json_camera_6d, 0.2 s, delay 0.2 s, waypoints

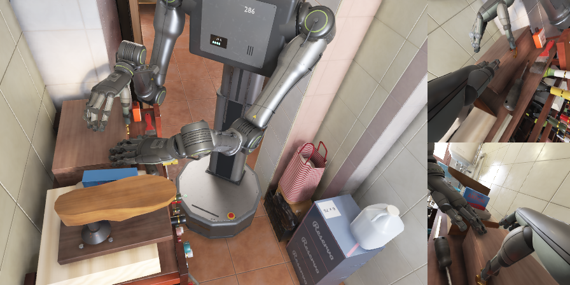R -315 -62 894, -11 96 26, -32 22 -92, 114, tips 20 -11 148, 25 124 148, 5 125 149, -15 125 145, -33 123 122. L -191 76 879, -23 63 74, 93 36 -2, 36, tips 66 -124 88, 32 -172 113, 5 -183 120, -21 -171 118, -47 -146 102. Camera 771, 8 -68 -73
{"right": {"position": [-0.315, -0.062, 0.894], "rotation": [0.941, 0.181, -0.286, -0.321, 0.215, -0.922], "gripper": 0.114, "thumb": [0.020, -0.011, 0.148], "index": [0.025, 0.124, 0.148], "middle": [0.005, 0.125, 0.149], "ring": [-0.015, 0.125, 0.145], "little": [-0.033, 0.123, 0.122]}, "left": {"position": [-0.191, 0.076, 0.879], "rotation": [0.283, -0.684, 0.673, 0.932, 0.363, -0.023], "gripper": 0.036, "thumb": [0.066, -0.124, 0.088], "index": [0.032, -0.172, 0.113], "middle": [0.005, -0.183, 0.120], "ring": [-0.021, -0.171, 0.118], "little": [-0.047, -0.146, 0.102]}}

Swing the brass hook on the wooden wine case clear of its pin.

{"right": {"position": [-0.320, -0.052, 0.922], "rotation": [0.949, 0.237, -0.210, -0.277, 0.299, -0.913], "gripper": 0.114, "thumb": [0.010, -0.024, 0.142], "index": [0.025, 0.124, 0.148], "middle": [0.005, 0.125, 0.149], "ring": [-0.015, 0.125, 0.145], "little": [-0.033, 0.123, 0.122]}, "left": {"position": [-0.187, 0.084, 0.885], "rotation": [0.271, -0.697, 0.664, 0.949, 0.308, -0.064], "gripper": 0.022, "thumb": [0.067, -0.123, 0.088], "index": [0.032, -0.170, 0.115], "middle": [0.005, -0.163, 0.139], "ring": [-0.021, -0.170, 0.117], "little": [-0.048, -0.145, 0.102]}}
